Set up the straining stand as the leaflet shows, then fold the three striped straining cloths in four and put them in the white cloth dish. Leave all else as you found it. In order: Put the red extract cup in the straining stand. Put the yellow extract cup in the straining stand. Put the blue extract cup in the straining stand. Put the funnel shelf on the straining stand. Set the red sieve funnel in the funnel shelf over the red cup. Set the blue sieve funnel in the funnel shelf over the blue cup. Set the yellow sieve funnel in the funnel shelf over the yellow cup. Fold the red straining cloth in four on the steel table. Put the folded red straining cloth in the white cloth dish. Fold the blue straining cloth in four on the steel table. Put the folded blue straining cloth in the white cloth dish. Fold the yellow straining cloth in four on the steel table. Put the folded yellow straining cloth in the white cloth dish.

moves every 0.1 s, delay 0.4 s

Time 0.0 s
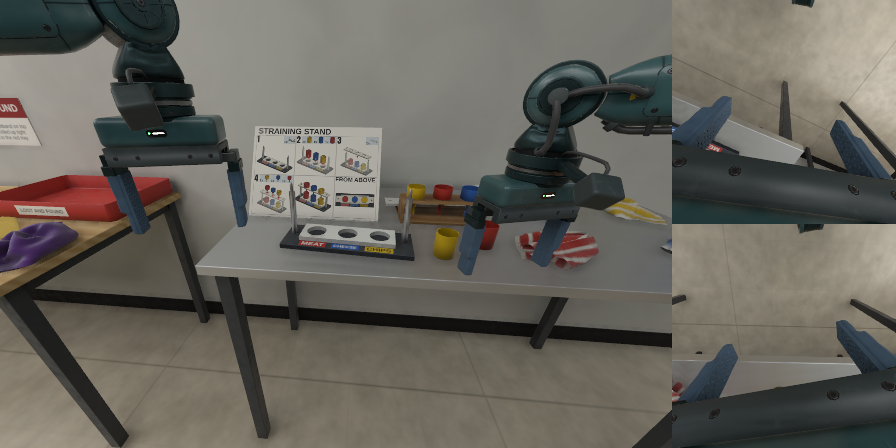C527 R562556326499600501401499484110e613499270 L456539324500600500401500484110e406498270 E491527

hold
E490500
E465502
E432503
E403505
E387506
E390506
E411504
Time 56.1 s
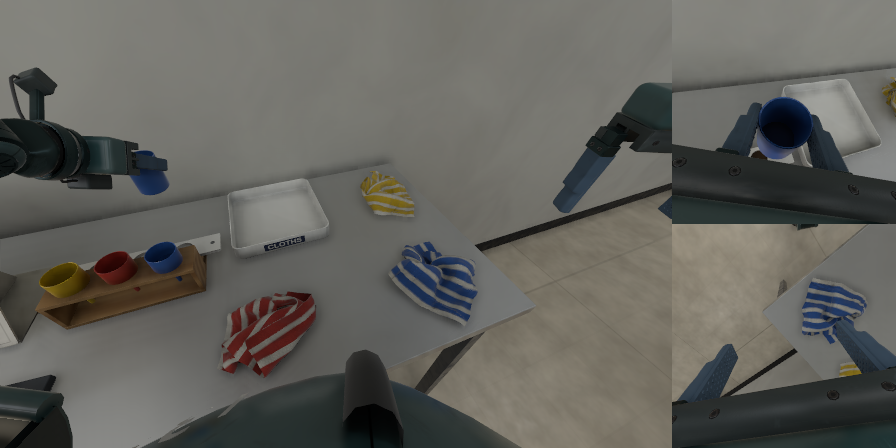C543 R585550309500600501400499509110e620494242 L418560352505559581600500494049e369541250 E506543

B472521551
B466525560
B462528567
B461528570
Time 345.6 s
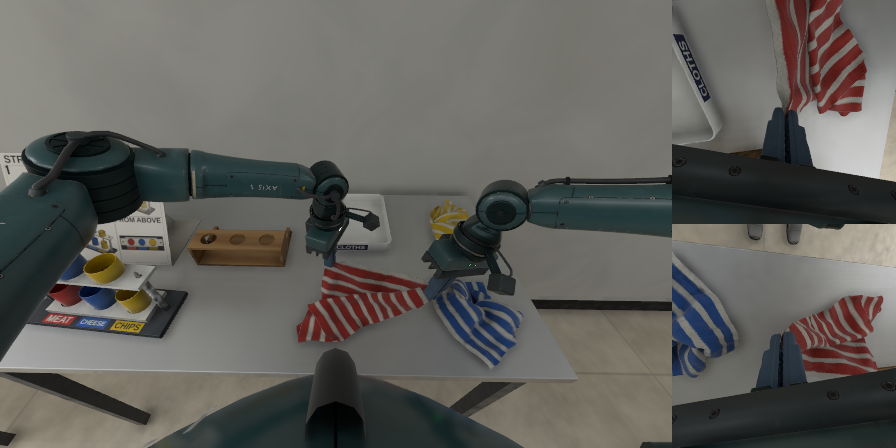C543 R548610318476597491409474469002e621534283 L498617342500600500460500408002e433541312 E500543

R497484503503484496500 L491481496499495500500
R497483503503483497500 L490480494500495501500
R497482503503483498500e493488504 L489478492500495500500
R496481504503483498500 L488478491500494500500
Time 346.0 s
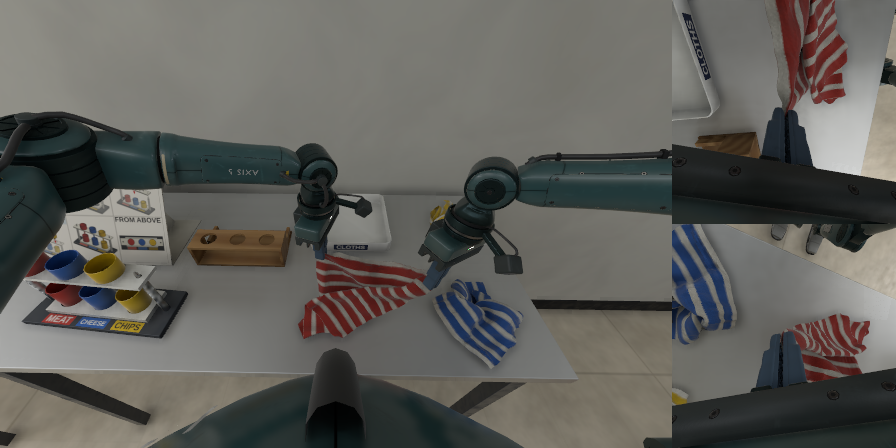C543 R547603320485598490418482445002e617530286 L493608340500600500468500405002e427536310 E500543

R495481504503483498500 L488478491500494500500
R496481503502483499500 L488478490500494500500
R496481503502482499500 L488478490499494500500
R496481504503482499500 L489478490499494500500e487485491
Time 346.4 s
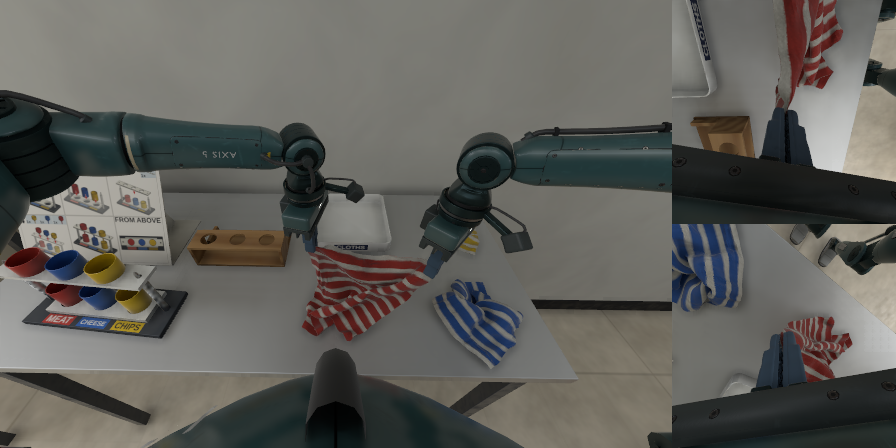C543 R545596321491599492434488425002e614526289 L488599337500600500475500403002e421530308 E500543

R496481504503484499500 L489478490500494501500
R496481503503485499500 L489479491500494501500
R496483503502485499500 L490481492500495500500
R496485503502486499500 L490483492500495500500
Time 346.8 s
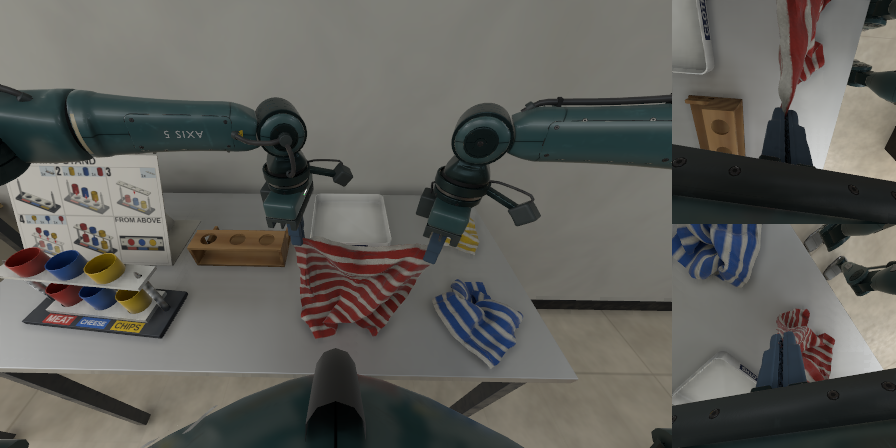C543 R543587322495600494457492410002e611522290 L483589333501600500484500401002e415525305 E500543

R497487503502488499500 L491485493499495500500
R497488502502490499500e496492500 L493487494499497500500
R497490502501491499500e496492500 L494488495500497500500
R498492502501492499500 L495490496500497500500
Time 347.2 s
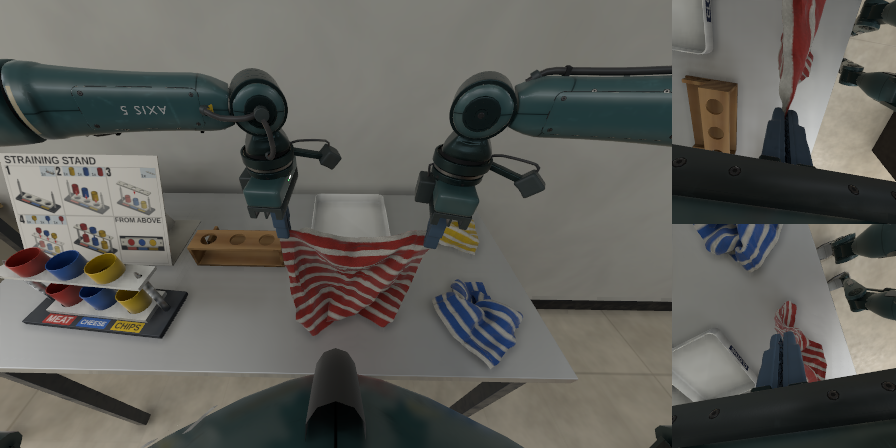C543 R542579324498600497479497402002e609519291 L478580329500600500493500400002e410520301 E500543

R499493502501494500500 L496492497500498500500
R499495501501496500500 L497494498
R499496501501497500500 L498496498500499500500
L499498499
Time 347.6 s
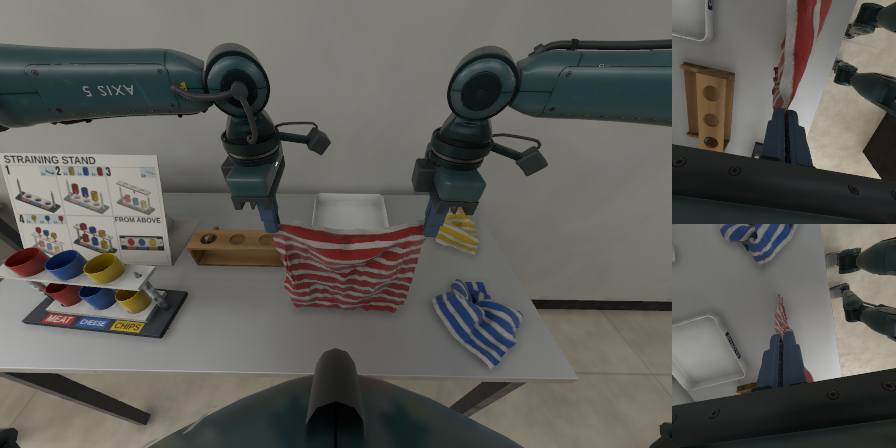C543 R540574325500600499494499400002e608516291 L475574327500600500499500400002e406517298 E500543

hold
hold
hold
hold
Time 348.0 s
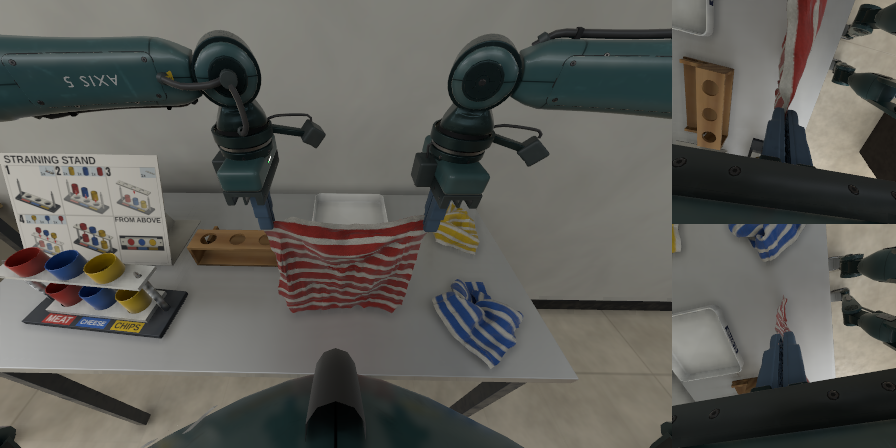C543 R540572325500600501501501400002e607515291 L474572325500600500500500400002e405516297 E500543

hold
hold
hold
hold
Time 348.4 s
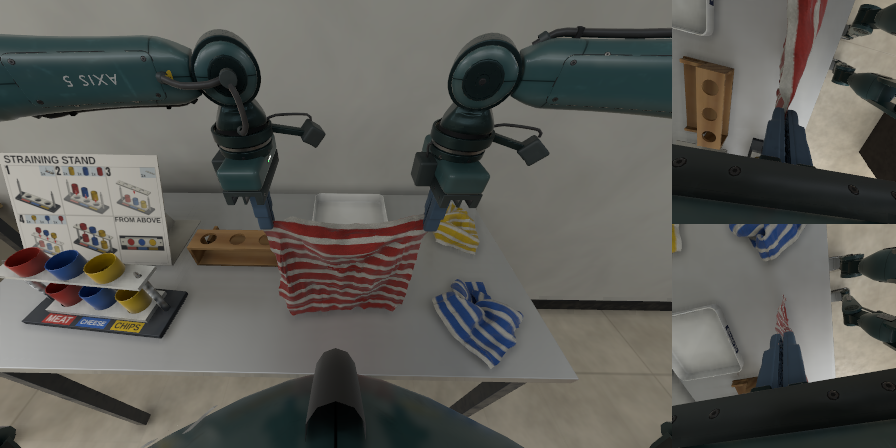C543 R540572325500600501501501400002e607515291 L474572326500600500501500400002e405516297 E500543

hold
hold
hold
hold
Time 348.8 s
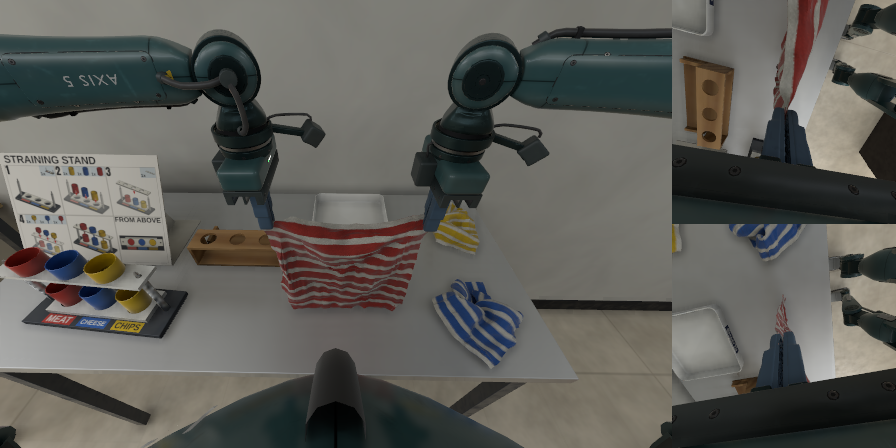C543 R540572325500600501501501400002e607515291 L474572326500600500501500400002e405516297 E500543

hold
hold
hold
hold
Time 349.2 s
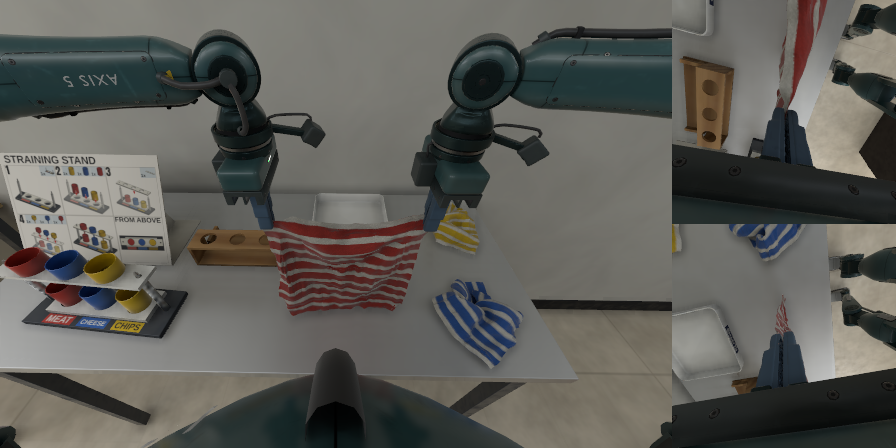C543 R540572325500600501501501400002e607515291 L474572326500600500501500400002e405516297 E500543

hold
hold
hold
hold
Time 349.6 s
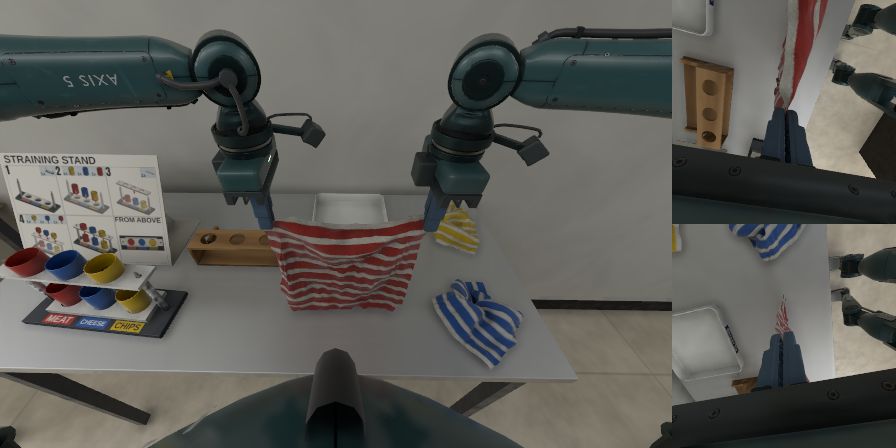C543 R540572325500600501501501400002e607515291 L474572326500600500500500400002e405516297 E500543

hold
hold
hold
R501503500 L499503500
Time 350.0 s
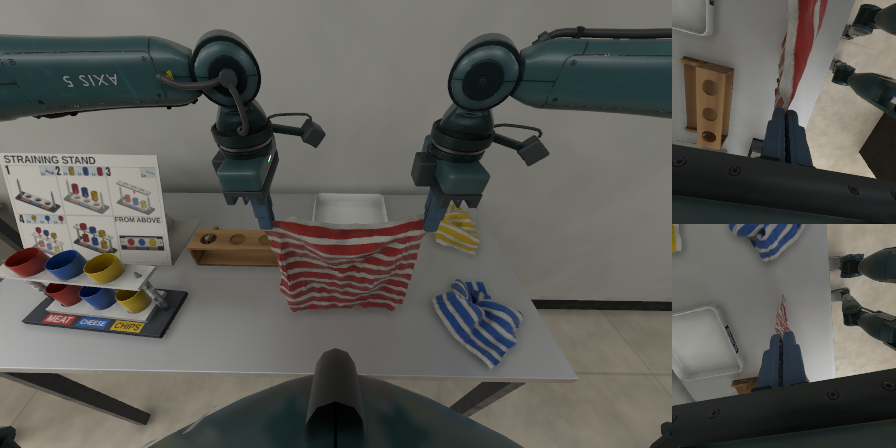C543 R540572325500600501501501400002e607515291 L474572326500600500501500400002e405516297 E500543

R501506501 L499506501
R501510503 L499509503
R502513506 L498512506
R501515509 L499515510
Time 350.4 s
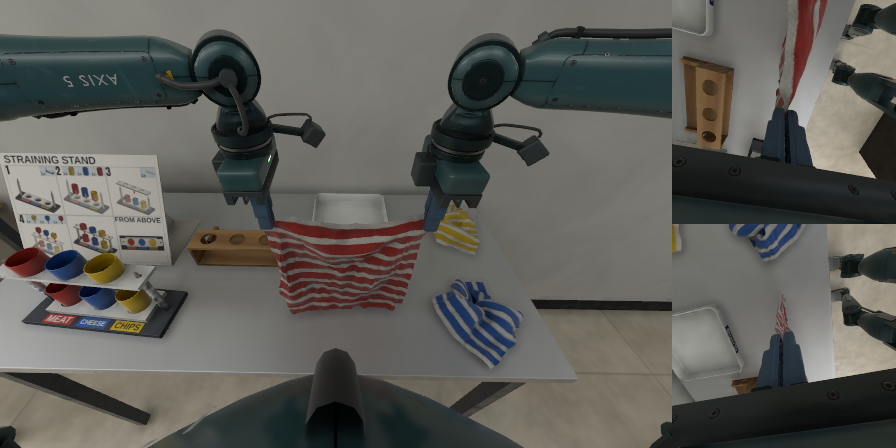C543 R540572325500600501501501400002e607515291 L474572326500600500500500400002e405516297 E500543

R500516513 L499516514
R500516518 L500517518
R501515522 L500516522
R500515524e490505509 L500515523e509505507
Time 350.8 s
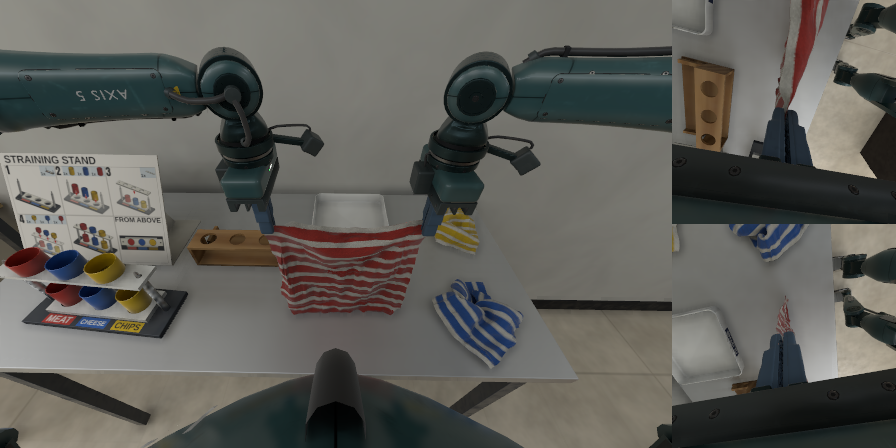C543 R541577327500600501501501400002e607517292 L473577327500600500500500400002e405518297 E500543

R500515524 L500515523
R500515522 L500516522
R500518521 L500517522
R500519521 L500518521
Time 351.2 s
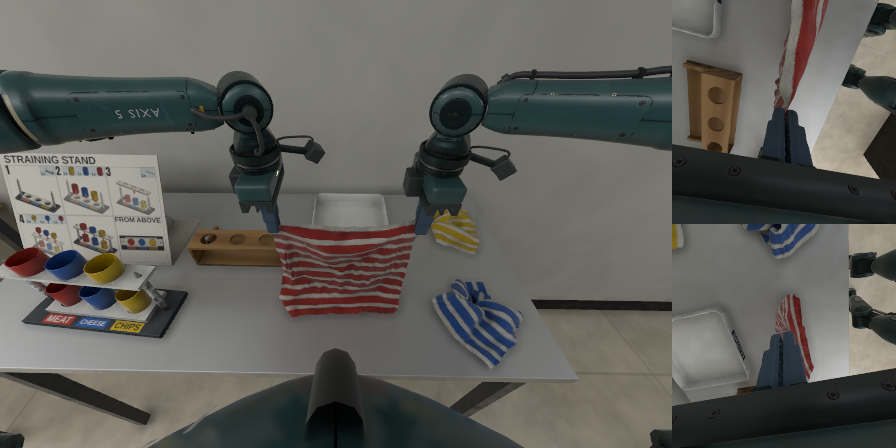C543 R541584336500600500500500400002e605521295 L473584336500600499501499400002e407522300 E500543

R500519520 L500519520
R500519520 L500519520
R500518520 L500519520
R500519520 L500519520
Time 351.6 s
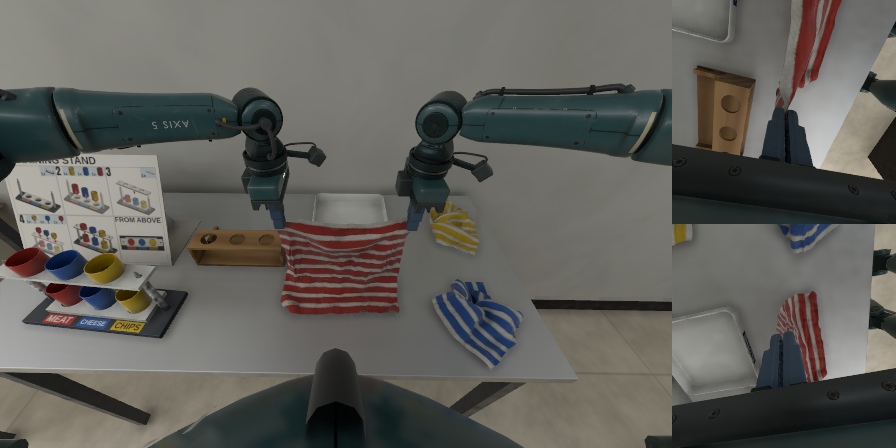C543 R540591346500600500501500400002e600525300 L473591346500600499500499400002e411526303 E500543

R500518520e487510508 L500518519
R499517518e486509508 L500517518
R500515516e487508507 L500516516
R500513514 L500513514
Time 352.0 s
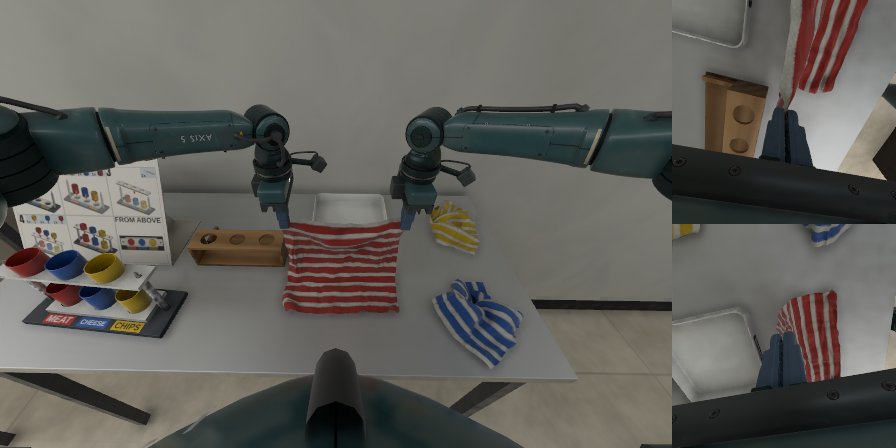C543 R540600355500600500500500400002e595530304 L473600355500600499500499400002e416531307 E500543

R500511513 L500511512
R500510510 L500510510
R500508508 L500508508
R500505506 L500505506
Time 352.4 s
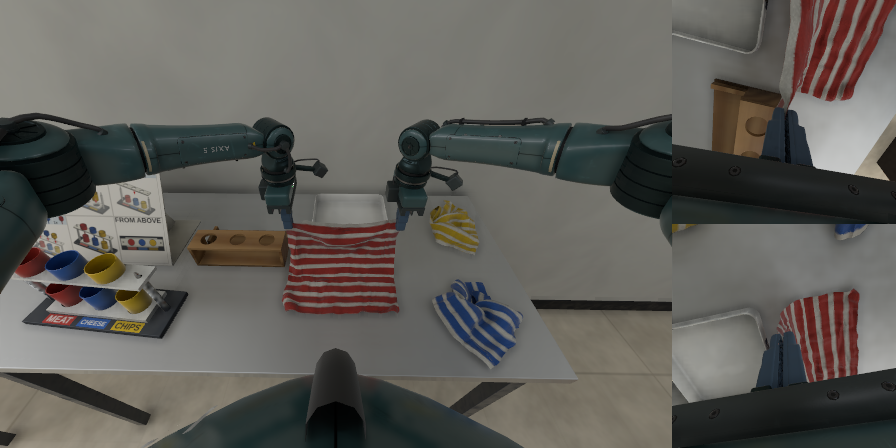C543 R540607362500600500500500400002e589535307 L473608362500600500500500400002e422536309 E500543

R500504504 L500504504
R500502502 L500502502
hold
hold
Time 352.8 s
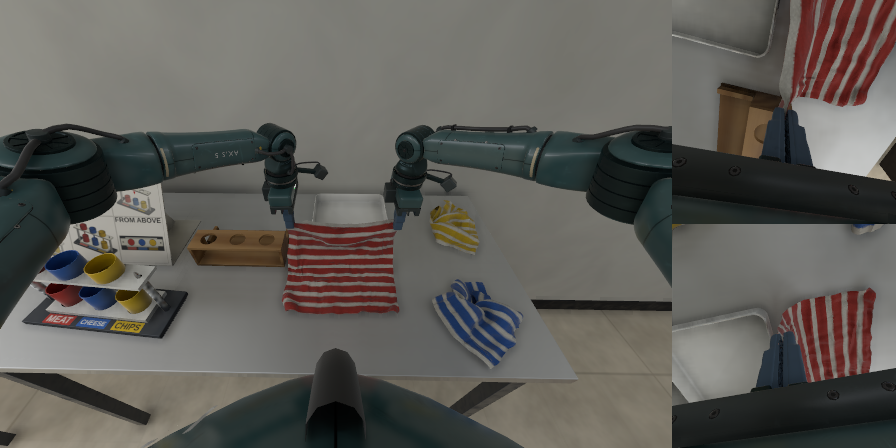C543 R540611367500600500500500400002e586538309 L473611367500600500500500400002e426540310 E500543

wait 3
R500501498501500500500 L500501498501499500500
R499502495503500500500 L500503496503499500500
R500504493505500500500 L499504493505500500500
R500506490506500500500 L499505490506500500500
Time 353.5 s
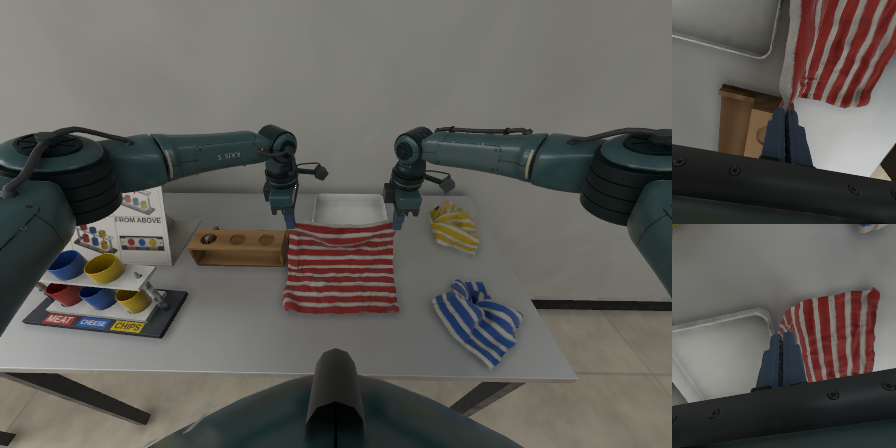C543 R540612367500600501501501400002e585539309 L473612367500600500500500400002e427540311 E500543

R500508487507500500500 L499507487508500500500
R499509484509499500500 L499509484509500500500
R498510482511499500500e516494492 L499510482510500500500
R499511480512500500500 L499511480512500500500
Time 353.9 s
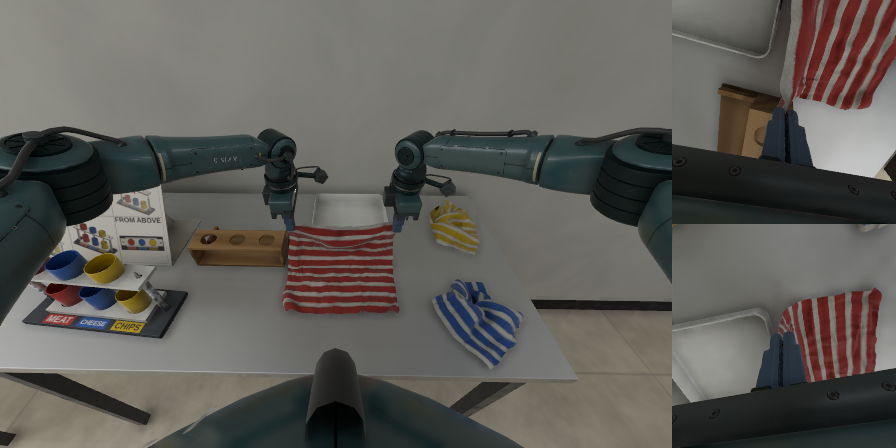C543 R540613366500600505500505400002e587538308 L473613366500600504501504400002e424540310 E500543

R499511479512500500500 L499511480513500500500
R499512479512500500500 L499512480512500500500e489499495
R499513480512500500500 L499513480511500500500e492501496
R499515481511500501500 L499515481511500500500
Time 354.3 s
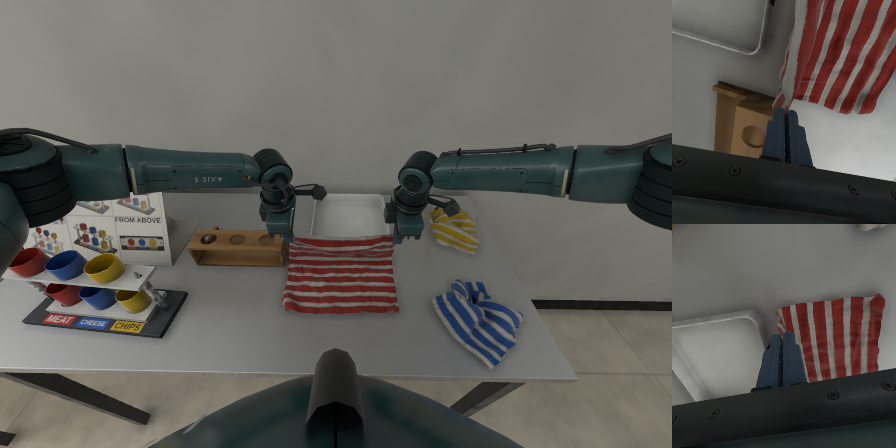C543 R540617359500598519501519402002e595537305 L472617359500598518501518402002e416538307 E500543

R500517482510500500500 L499517483511499501500
R499516484510500500500 L499517485510499500500
R499517484510500500500e502516498 L500517485510500500500
R500516485510500500500e499517499 L499516486510500500500
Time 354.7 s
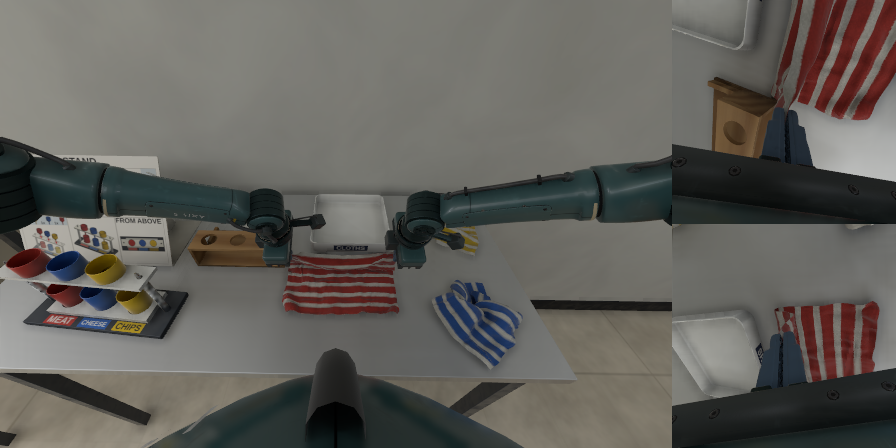C543 R539622350500593537501537407002e600537302 L472623350500593536501536407002e410538304 E500543

R500516486509500500500 L500515487509500500500
R499514488508500500500 L499514488508500500500
R499511489507500500500 L500511489507500500500
R499510490506500500500 L499510491506500500500
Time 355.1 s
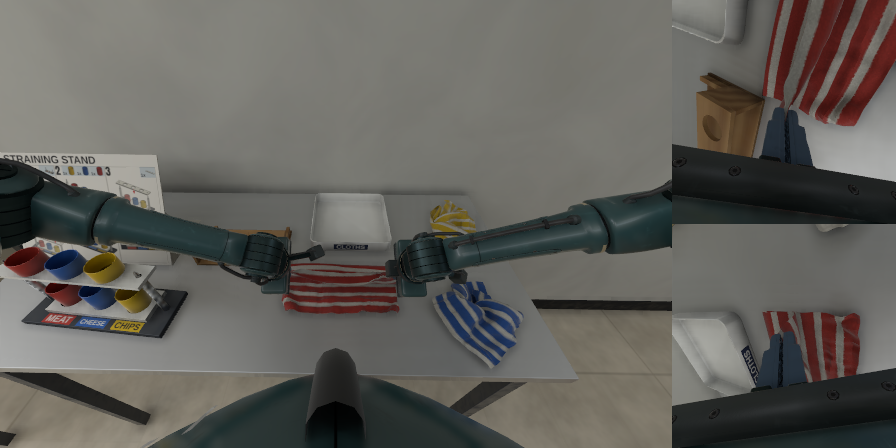C543 R539630342500586551501551414002e603544300 L472630342499586550501550414002e409544303 E500543

R500508492505500500500 L500509492505500500500
R500507494504500500500 L500508494504500500500e504509500
R500505495503500500500 L501506495503500501500e511496507
R500504496502500500500e502510496 L500504497502500501500e517486511
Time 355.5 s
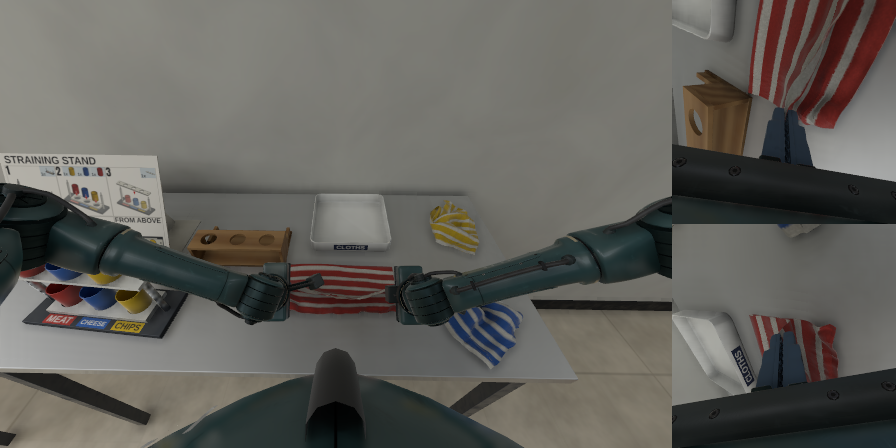C543 R539636336500579561501561421002e602552299 L472636337500579561501561421002e409552303 E500543

L499501499501500500500e511488507
R500501500501500500500
L499500500500500500500
R500500500 L500500500
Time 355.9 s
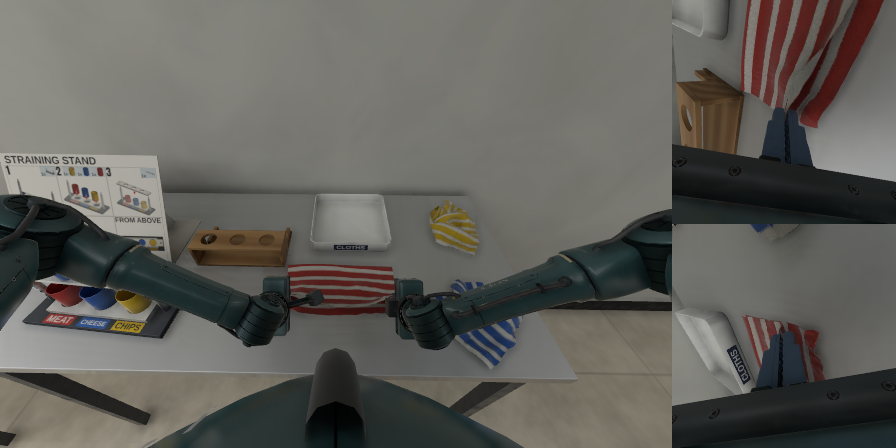C543 R539639333500575566501566425002e602557299 L472639334500575566501566425002e411555304 E500543

hold
hold
R500500499 L500500498
L499501497e504497502
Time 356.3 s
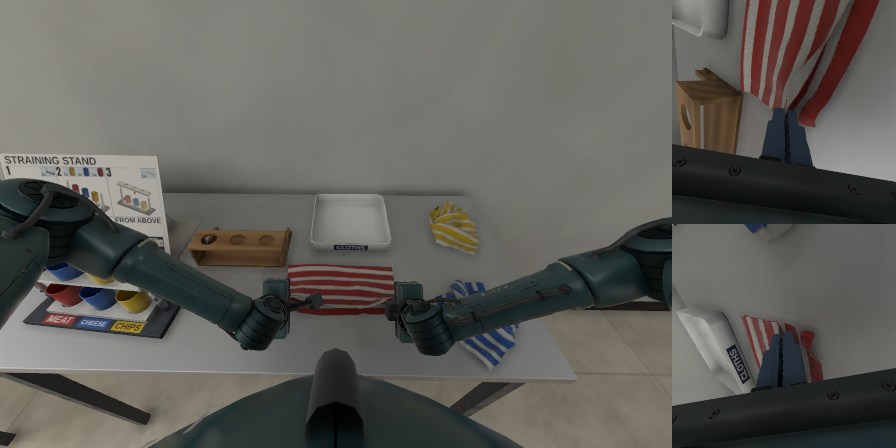C543 R539640333500574567501567426002e603559298 L472640333500575567501567425002e414552305 E500543

R501501498 L499501495e508494504
R501502497 L500501494e509492505
R501501497 L500501494e508494504
R500501497 L500501495e508494504
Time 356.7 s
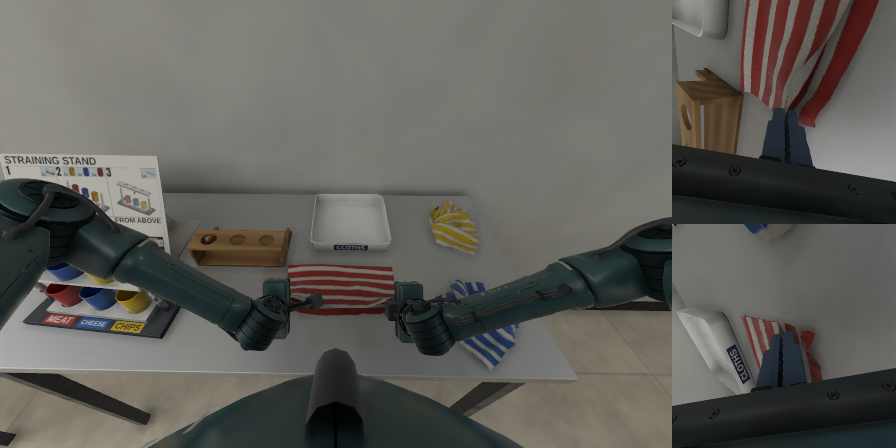C543 R539640333500574567501567426002e603559298 L472640333500575567501567425002e414552305 E500543

R500501498 L500501495e507496503
R500501498500500500514 L500501497500500500514e505497502
L500500499
hold
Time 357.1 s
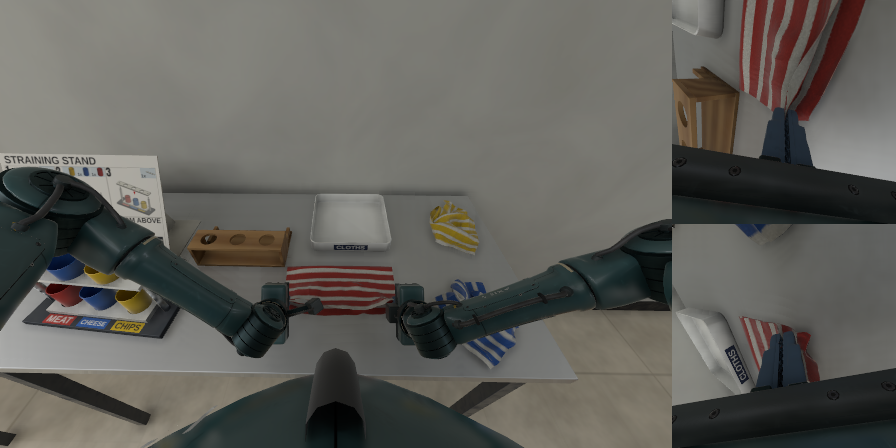C543 R539640332500574567501567426002e603559297 L471640331500574567501567426002e417549307 E500543

hold
hold
hold
hold
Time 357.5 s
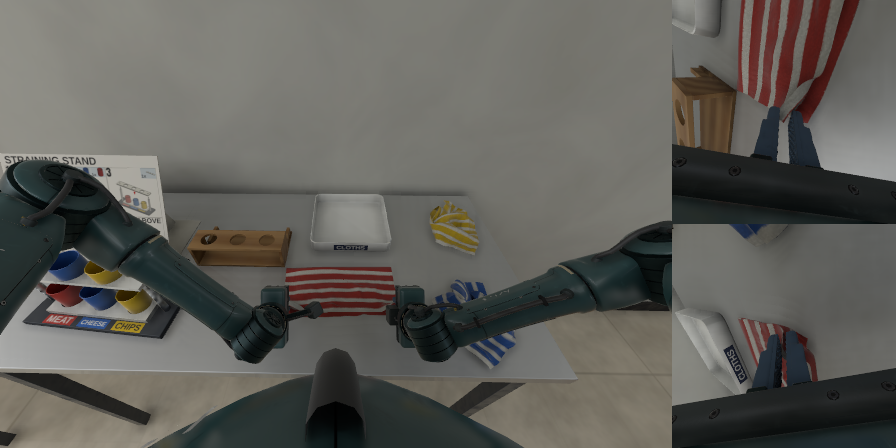C543 R539641331500574567501567426012e603560297 L471641329500574567501567426016e420548308 E500543

hold
R502499498 L498499498e501496501
R503497495500500500503 L497498495e504493502
R505496491e509503492 L496496492e508489504
R506495489e513506488 L495495491500500500505e509486504
R505492491497498499500e511498492 L495492491499502502500e502487501
R503488494495496497507 L497489492497504504508e494489499
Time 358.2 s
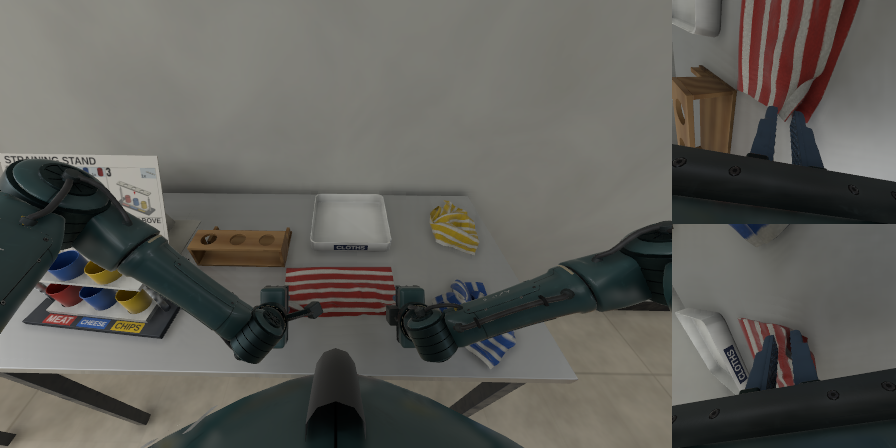C543 R539640331500574567501567426016e603560297 L471640329500574567501567426016e420547308 E500543

R501484498493494495500 L499487493495505505500
R501483499491493494505 L501485493494507505504e489488495
R500483501490491494500 L504485494494509506500e486492494
R498484504490490494503 L505485496494510507503e490491495
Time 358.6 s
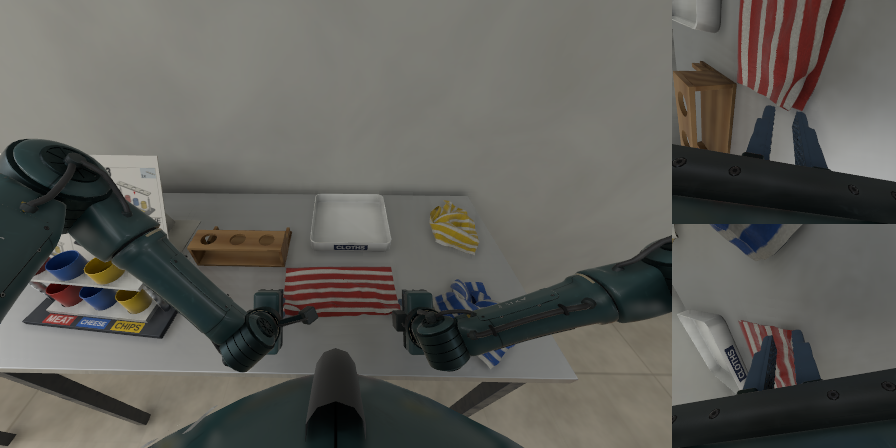C543 R542638327499575566502566425019e607560293 L469638326500575566499566425021e422542309 E500543

R495488509491489495500 L508488499495511507500e497490498
R494493512492487495503 L511493501495512506504e499494499
R494496514492487495500 L511495503495512507500e500497500
R494496514492487495503 L511494503496512507503e500498500
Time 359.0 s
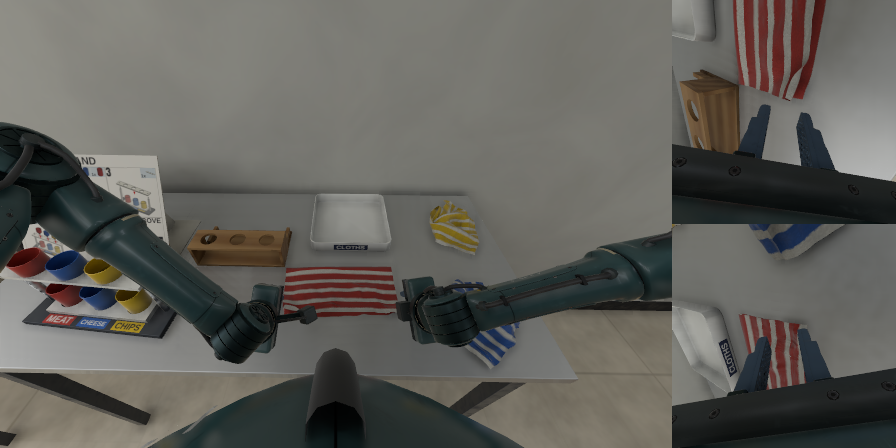C543 R542630326499583556516555418031e609550295 L470631322500580560486559421031e417536308 E500543

R494495514492487495500 L512494503496512506500e500499500
R494495513492487495503 L511494503495512506500e502498500
R494494513493487495500 L510494503495511506500e505495501
R495495512493488496500 L510495502496511506505e507495502
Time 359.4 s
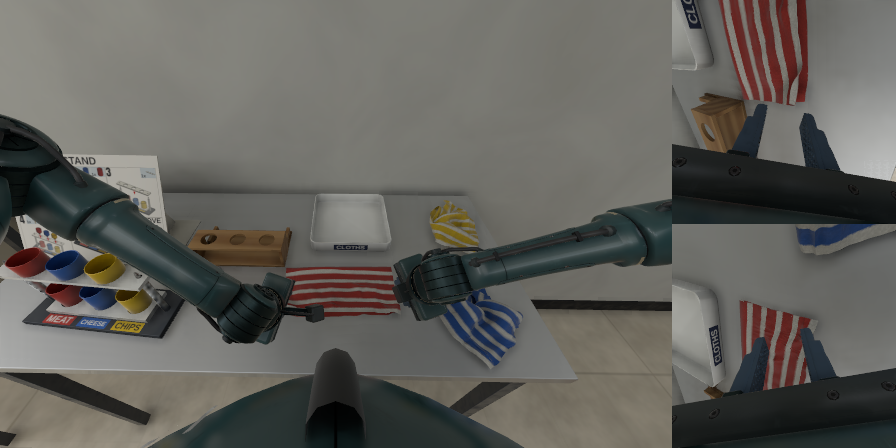C543 R540627331497590544535542416037e606541297 L474628323501585553466550421038e416534307 E500543

R495496512493489496500 L510495502496511506500e509494502
R495496511494490496504 L509495502497510505500e510491502
R496496509495491497500 L508495502497508505500e509491502
R497496508495492497500 L507496501497507504503
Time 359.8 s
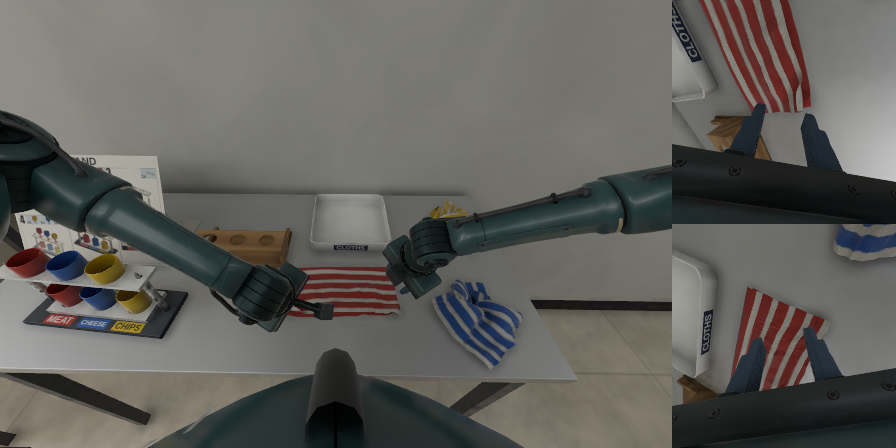C543 R537625337497595532554529421043e601535301 L479625324502588547447541425041e417532307 E500543

R498497507496493497500 L506497501497506503500
R497497507496494498503 L505497502498506503500
R497498506497495498500 L504498501498505503500
R498499504498496499500 L503498501499504502500
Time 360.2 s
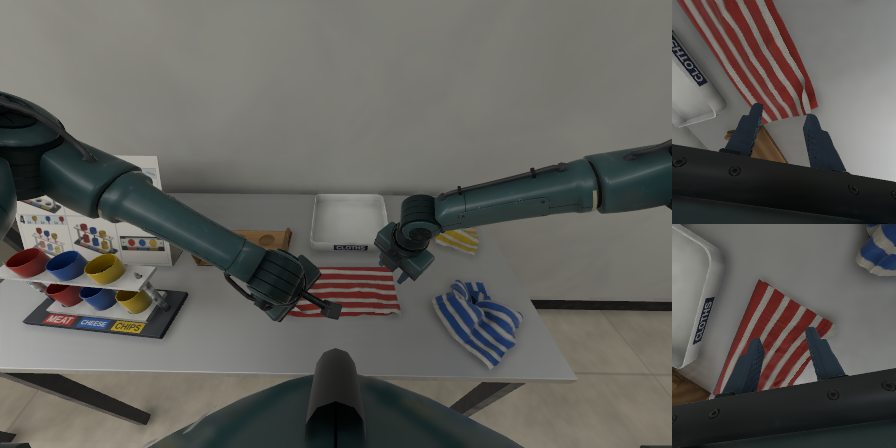C543 R535623341498597522567518428047e596532303 L483623325501591542434532432046e422529308 E500543

R499499503498497499500 L502498501499503501500
R500499502499498499500 L502499500499502501500
R499500501
R500500500500499500500
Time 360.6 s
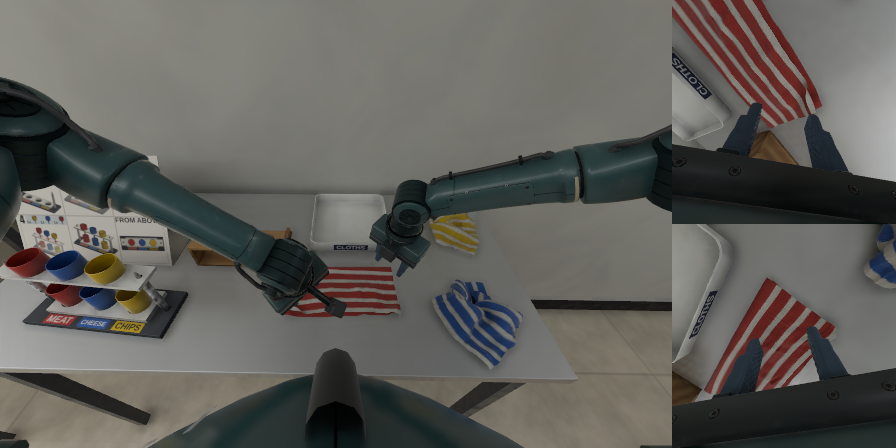C543 R534621344500599516575511434050e593532305 L485622325500592538426526438049e424527309 E500543

hold
R500500500
hold
R498501501499499500500 L501501501500501501500
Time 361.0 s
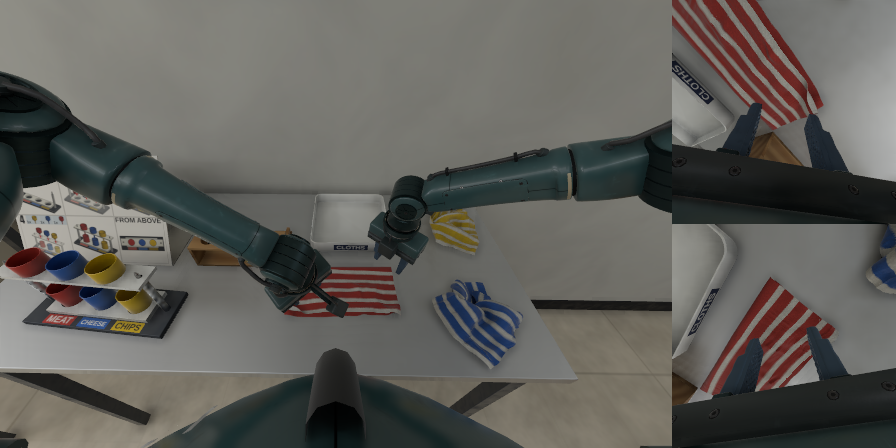C543 R533621345500599515577509437050e592532306 L486621325500593537424524440049e425526309 E500543

R495502502499497500500 L503502501499503501503
R492504503499495500500 L505504502498505501500
R490505504498493499500 L507505503498507502500
R487506505497490499500 L509506503498509503500
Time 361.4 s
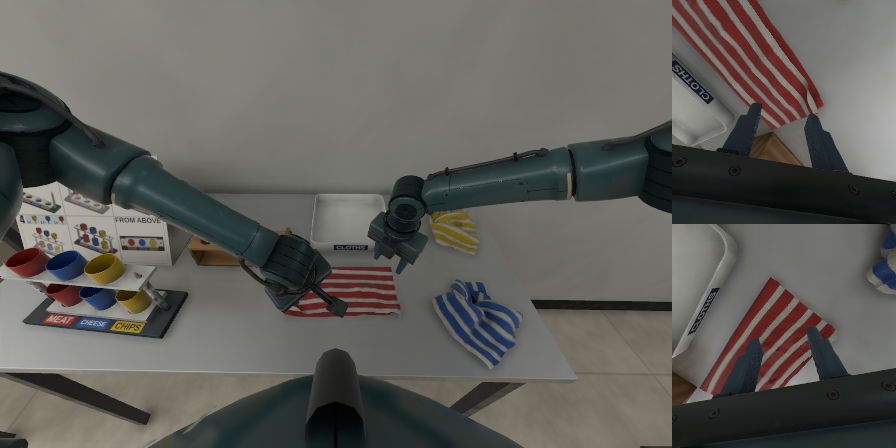C543 R533621345500599514577509437050e592532306 L486621326500593537424524440049e425526309 E500543

R484507506497489500503 L511507503498511503500
R481508507497487500500 L513508503497513504500
R479509508497485499500 L515509504496514504500
R479509508496485499500 L515509505496514504503
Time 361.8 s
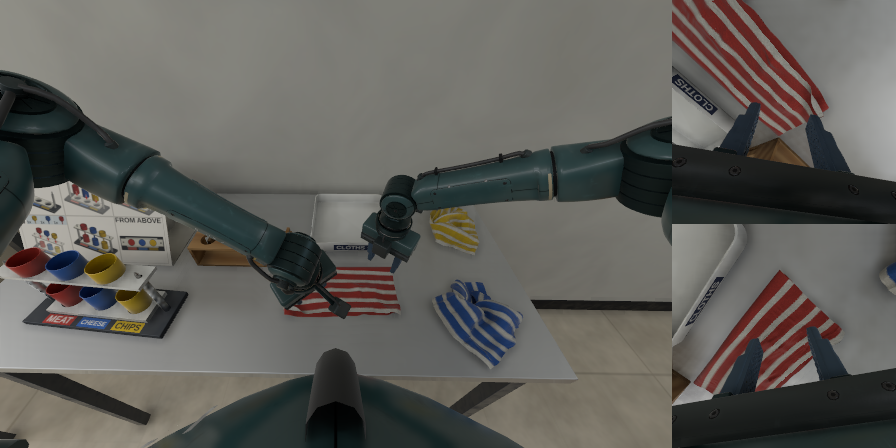C543 R529623347500599511583507445050e589534307 L488623327501594535418520447052e427526309 E500543

R479509508496485499500 L515509505497515504500
R479510509496484499500 L515510505497515505500
R479510509496485500503 L514510504496515505500e519505502
R479509508497485500500 L514509504496514504500e517504501
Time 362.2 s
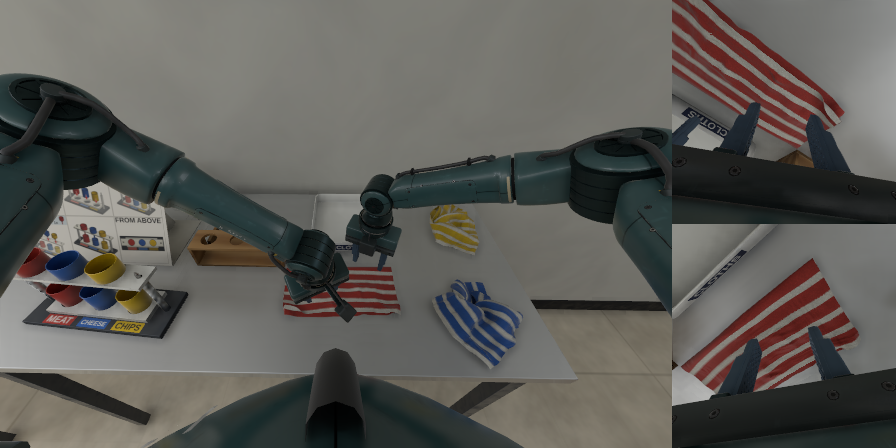C543 R521627350499600506593503463053e580539310 L494627328501595530408513463052e433528311 E500543

R480509507497486500500e471510501 L513508505497513503500
R485511505497489500500e474510500 L510510504498511503500
R490513504498492499500e480513498 L508513502498508502500
R495515502 L504515501499504501500e501518501
